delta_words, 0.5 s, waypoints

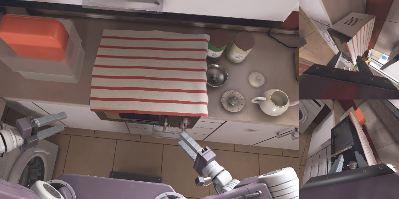R 129 977 166, -58 33 74, 4 -90 43, 45. L -314 845 206, 68 57 46, 37 -81 46, 57. Camera 2122, 0 95 32, 100 0 0

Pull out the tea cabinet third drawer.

R left 11 down 206 near 2 tipaway 22 cw 10 tipright 5 L left 6 down 15 near 14 tipnear 6 ccw 6 tipright 16 open 3
